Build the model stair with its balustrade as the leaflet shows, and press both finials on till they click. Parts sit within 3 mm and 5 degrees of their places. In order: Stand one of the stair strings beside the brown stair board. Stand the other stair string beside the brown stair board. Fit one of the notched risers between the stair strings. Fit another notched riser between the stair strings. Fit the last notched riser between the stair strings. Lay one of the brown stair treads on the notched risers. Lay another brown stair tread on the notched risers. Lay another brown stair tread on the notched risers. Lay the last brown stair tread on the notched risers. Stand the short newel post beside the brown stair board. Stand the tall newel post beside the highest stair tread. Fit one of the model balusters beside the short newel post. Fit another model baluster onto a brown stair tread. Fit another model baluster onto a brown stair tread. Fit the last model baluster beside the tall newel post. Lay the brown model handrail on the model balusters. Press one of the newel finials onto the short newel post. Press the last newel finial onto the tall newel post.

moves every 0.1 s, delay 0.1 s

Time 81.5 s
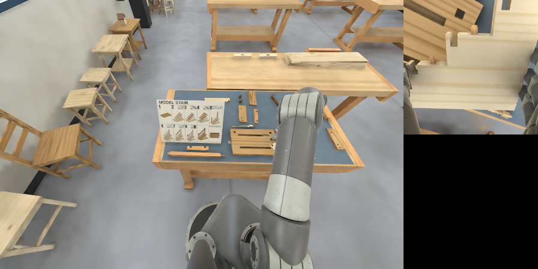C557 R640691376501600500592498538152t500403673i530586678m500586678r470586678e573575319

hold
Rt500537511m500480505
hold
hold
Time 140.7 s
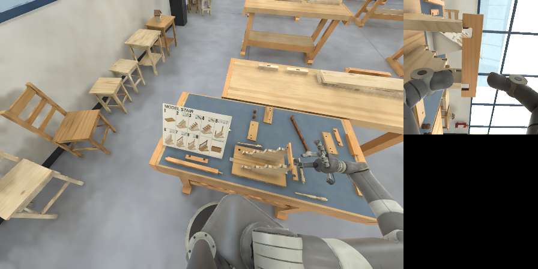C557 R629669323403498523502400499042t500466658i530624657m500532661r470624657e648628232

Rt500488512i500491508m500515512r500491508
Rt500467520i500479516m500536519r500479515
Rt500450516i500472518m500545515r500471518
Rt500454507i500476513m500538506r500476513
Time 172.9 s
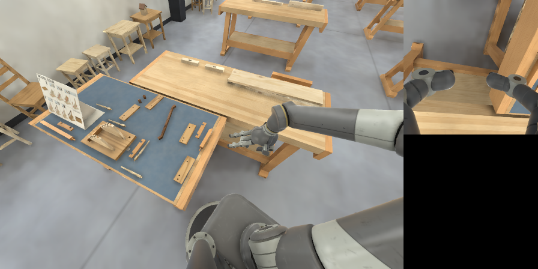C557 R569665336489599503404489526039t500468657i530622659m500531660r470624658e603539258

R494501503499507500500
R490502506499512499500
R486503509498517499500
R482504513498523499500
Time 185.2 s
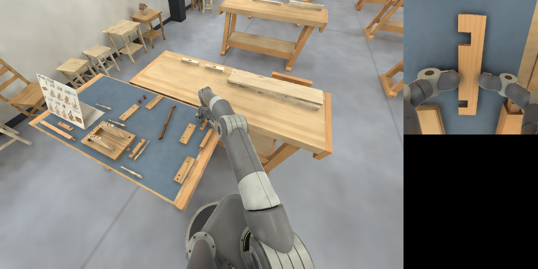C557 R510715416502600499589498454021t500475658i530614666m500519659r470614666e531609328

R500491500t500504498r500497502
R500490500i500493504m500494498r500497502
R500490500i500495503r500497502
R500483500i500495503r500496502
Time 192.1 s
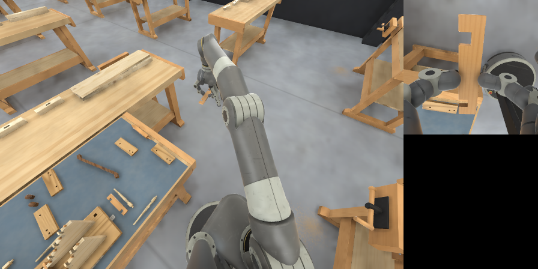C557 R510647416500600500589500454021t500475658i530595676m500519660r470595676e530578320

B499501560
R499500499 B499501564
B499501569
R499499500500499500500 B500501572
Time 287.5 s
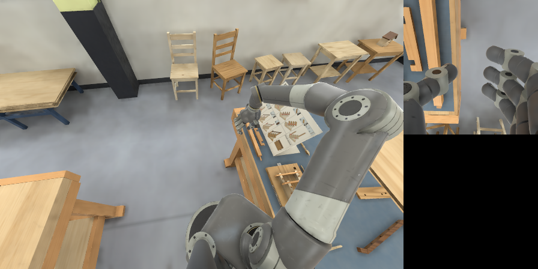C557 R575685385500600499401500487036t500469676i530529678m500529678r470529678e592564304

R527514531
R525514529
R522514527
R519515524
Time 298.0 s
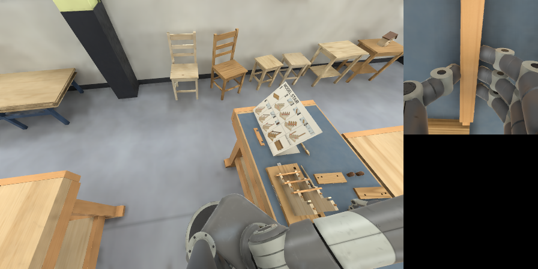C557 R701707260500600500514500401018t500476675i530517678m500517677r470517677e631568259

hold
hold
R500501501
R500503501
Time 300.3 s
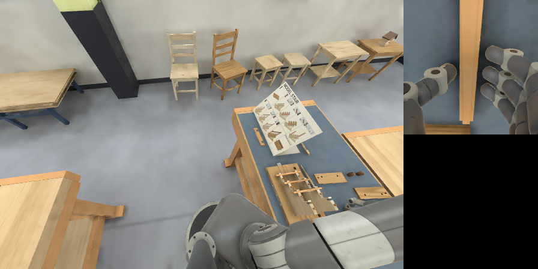C557 R701710260500600500514500401037t500468675i530529678m500528678r470528678e632570259

hold
R500496500
R500492500
R499488500
R499486500
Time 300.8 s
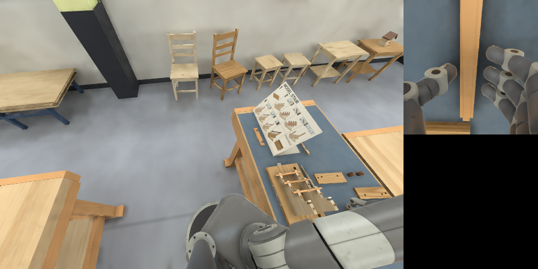C557 R701707260500600500514500401037t500468675i530529678m500529678r470529678e631568259

R500487500
R500490500
hold
R501498500
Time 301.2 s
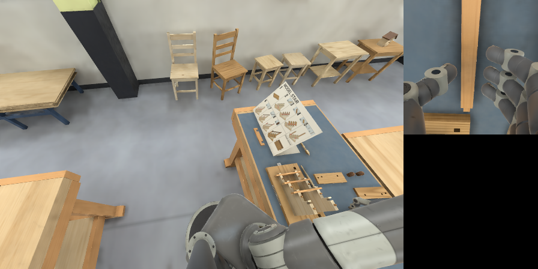C557 R701703260501600500514500401037t500468675i530529678m500529678r470529678e629565259

hold
R500500500
Rt500500501i500501500m500501501r500501500
Rt500492504i500513503m500509503r500513503
Rt500472507i500545503m500529506r500545503
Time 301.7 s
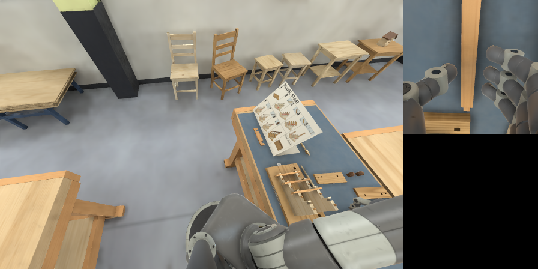C557 R701703260500600500514500401041t500467676i530531679m500531679r470531679e629565259

Rt500452504i500569495m500546503r500569495
Rt500448497i500571483m500547498r500572483
Rt500464495i500548481m500536494r500548481
Rt500480494i500522488r500523487
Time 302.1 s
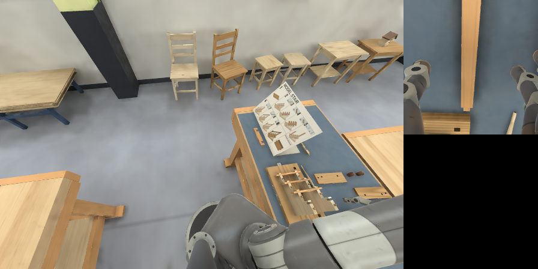C557 R701703260500600500514500401142t500417679i530608669m500582681r470608669e629565259

Rt500489496i500515489r500515489
Rt500494498i500511491r500510492
R500499500t500501499m500496500r500508494
R499495501500498500500t500511500m500488500
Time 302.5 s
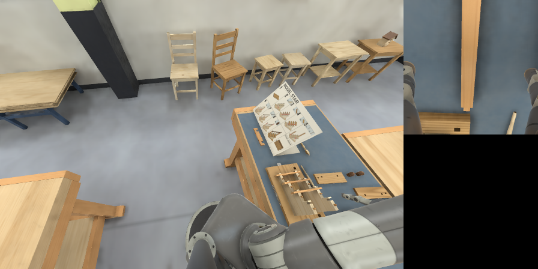C557 R701703260500600500514500401152t500408676i530623658m500589678r470623658e629565259

R498488503500496500500
R496478505501492499500t500510499m500490499
R495470507501488499500t500508499m500490499
R494462508501485500500t500507499m500489500
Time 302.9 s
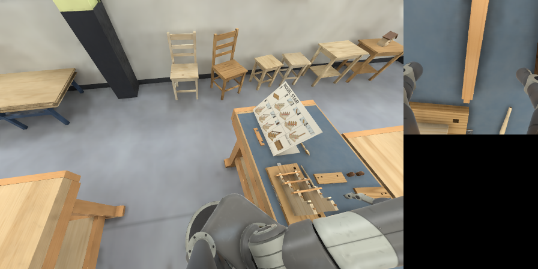C557 R700694262502600501526501403129t500421676i530624657m500574678r470625657e625559258

R493457510501484500500t500506499m500488500
R492452511501482500500t500507499m500488500
R491448512501480500500t500507500m500488500
R491447512501480500500t500508500m500488500
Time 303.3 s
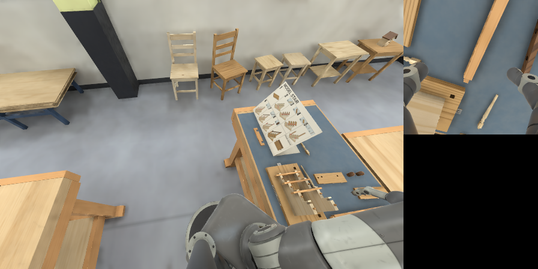C557 R696673267502600503552502414107t500429676i530624657m500560678r470625657e615547255

R492447512502480500500t500509500m500488500
R492447512502480500500t500509500m500488497
R492448512501479501500t500510500m500488491
R490451514501479501500t500510500m500487485
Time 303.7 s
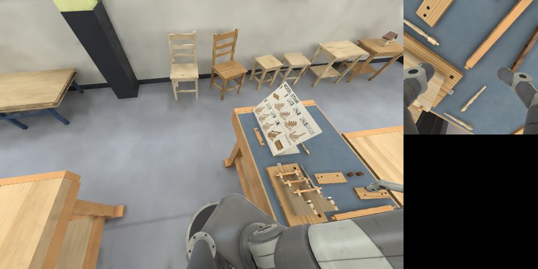C557 R692649272502600506576502435083t500438676i530625657m500544675r470625657e604537251

R489456517502480501500t500510500m500488485
R486465521502481501500t500510500m500491491
R483475526501482501500t500510495m500497496
R479485534501481501500t500512490m500498499
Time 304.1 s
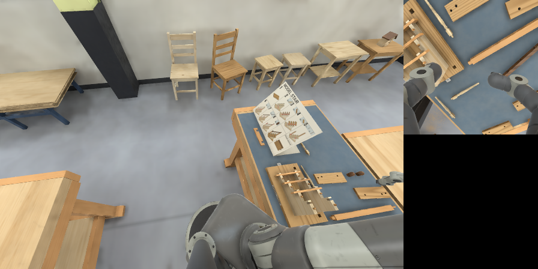C557 R686634282500600509592503460059t500450675i530625657m500532661r470625657e597533249

R474493540501480502500t500512485
R470497543501480501500t500513486
R469499546502480501500t500508496i500499501m500496499e494499505
R468500547502479502500t500505502i500495505m500486495r500497503
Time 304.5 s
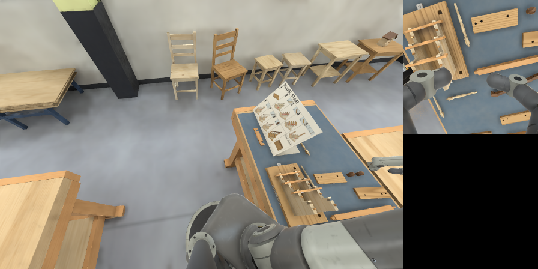C557 R674631301496599510599505490042t500465660i530625657m500531660r470625657e593531252

R469501546502480502500t500496502i500501500m500500501r500500499
R470501546502480501500t500499496i500501499m500504501r500501499
R470500545501480501500t500500495r500502498
R471500543501481502500t500503497
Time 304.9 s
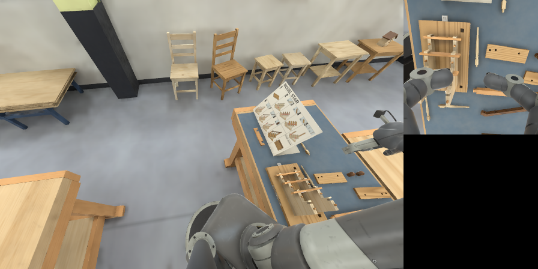C557 R660631321491599509597507522041t500465659i530622659m500530660r470625657e592532257

R472500541502482502500i500501499m500492497r500497502
R472500542502481501500t500508497i500498502m500483493r500493506
R470500545501480501500t500501500i500505496m500501501r500501500
R469500547501480502500i500505496m500507503
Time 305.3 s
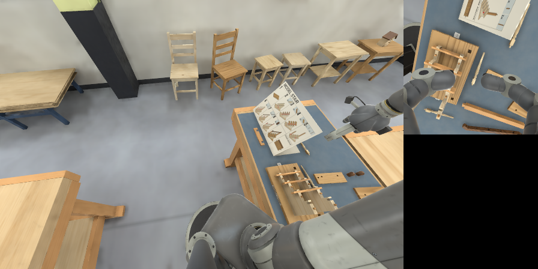C557 R647631340486599508586508550026t500470657i530620661m500520656r470621660e593535264

R469500546501480502500
R469500545501479502500i500502498
R470502545501480502500t500499500
R473507541501481501500
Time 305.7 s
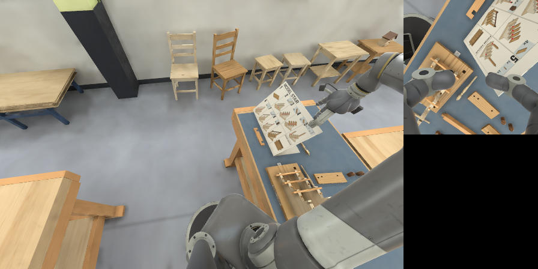C557 R633632360481598503566510574039t500468658i530625657m500530660r470624657e596542276

R477513536500481501500
R480521530500481502500
R482531527501481502500
R486541522501481502500
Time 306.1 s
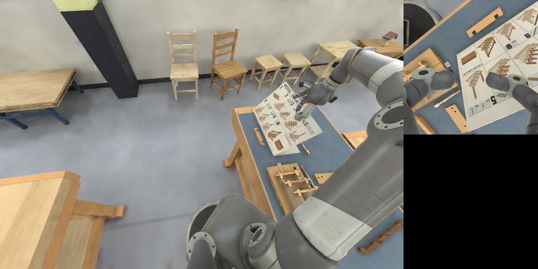C557 R623641374479598497541512591039t500468658i530625657m500530660r470624657e598552288

R488547518500480501500e511531524
R489550517500480501500
R489551517500480502500
R489551516500481501500
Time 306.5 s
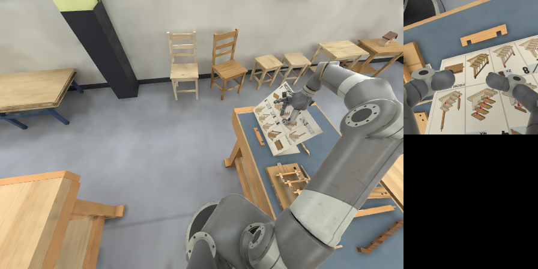C557 R618663382478597489510513599039t500468658i530625657m500530660r470624657e602568300

R490549515500482501500
R492542513500485501500
R494536510500488500500
R496528507501492500500
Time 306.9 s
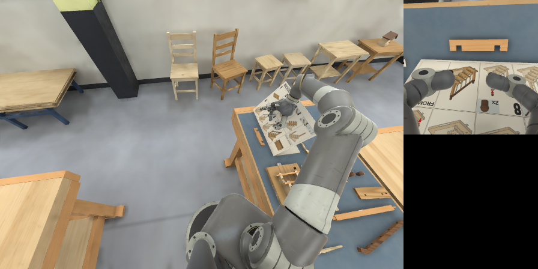C557 R614682388479596483486514598039t500468658i530625657m500530660r470624657e601584310

R497521504501495500500
R499513502
R500507500
R500502500
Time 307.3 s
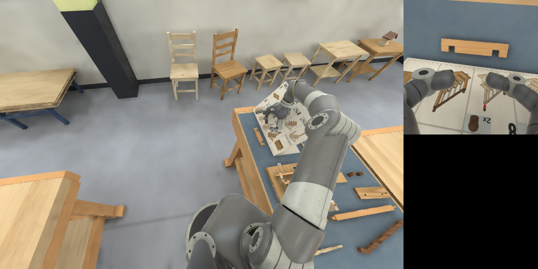C557 R614689389480596483482514597039t500468658i530625657m500530660r470624657e601588312

hold
hold
R499503493
R498506484
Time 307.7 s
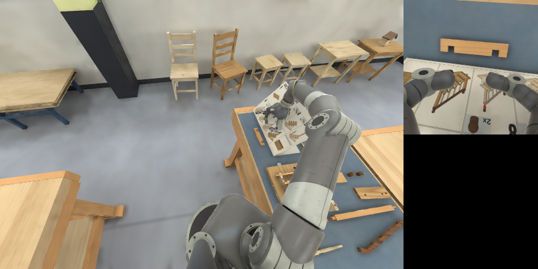C557 R614690388480596483482514597039t500468658i530625657m500530660r470624657e602587311

R498508475500499500500
R497510470
R496512466
R497513463
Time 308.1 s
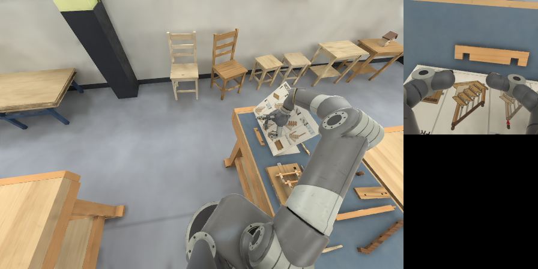C557 R612694375481597483481514597039t500468658i530625657m500530660r470624657e605578304

R496513464
R496512467e510487483
R496513469
R497514471
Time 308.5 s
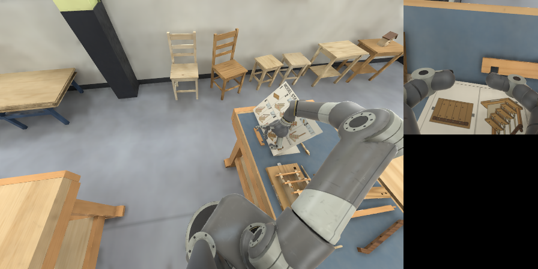C557 R610700360480597483481513597039t500468658i530625657m500530660r470624657e609571297

R498515480
R499515491
R500516497
R500515499
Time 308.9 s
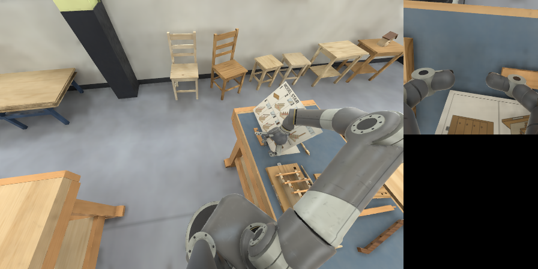C557 R610707354480597483481514597039t500468658i530625657m500530660r470624657e611572296

R496511499
R492507499
R485504497
R480501496
